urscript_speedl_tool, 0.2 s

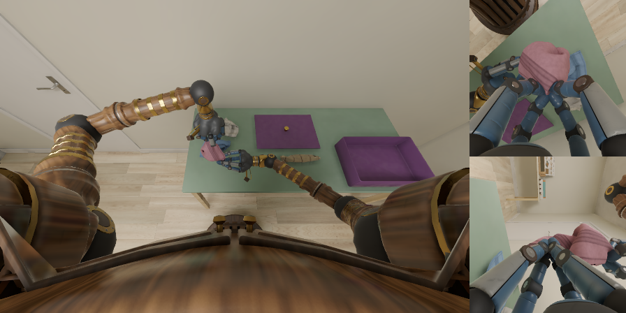R -79 795 387, -100 0 -1, 0 -71 71, 2, tips 0 -6 182, 10 1 184, -2 15 183, -8 4 183. L -111 653 437, 0 100 0, -99 0 -16, 3, tips 0 15 175, 13 -4 174, -1 -8 171, -10 4 173. Base. Head 0 62. Camera 1786, 0 89 47, 100 0 0

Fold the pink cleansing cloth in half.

speedl(in_tool([0.020, 0.024, -0.073, 0.07, -0.08, 0.02]), a=5) # right
rq_move(255) # right
set_thumb([0.000, 0.000, 0.000]) # right
set_index([0.000, 0.000, 0.000]) # right
set_middle([0.000, 0.000, 0.000]) # right
set_ring([0.000, 0.000, 0.000]) # right
speedl(in_tool([0.000, 0.000, 0.000, 0.00, 0.00, 0.00]), a=5) # left
rq_move(255) # left
set_thumb([0.000, 0.000, 0.000]) # left
set_index([0.000, 0.000, 0.000]) # left
set_middle([0.000, 0.000, 0.000]) # left
set_ring([0.000, 0.000, 0.000]) # left
set_base([0.000, 0.000, 0.00])
set_head([0.00, 0.00])
